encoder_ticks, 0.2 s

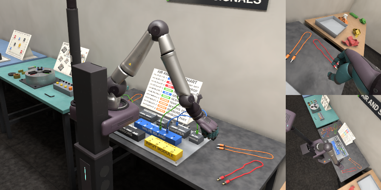R joints 50 35 -19 117 133 15 -110, 290 -433 982, 21 5 -98, 21 -98 0, 13, tips 15 27 124, 15 67 125, 6 43 74, -10 40 66, -21 40 59. Torso joints 782. Base. Camera -824 -984 1726, 68 61 -40, 68 -74 2
2616,2452,1830,3381,3564,2222,794,13,15,27,124,15,67,125,6,43,74,-10,40,66,-21,40,59,782,0,0,2048

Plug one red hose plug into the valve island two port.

2533,2471,1769,3346,3616,2133,786,13,15,27,124,15,67,126,6,43,74,-10,40,66,-22,40,58,782,0,0,2048
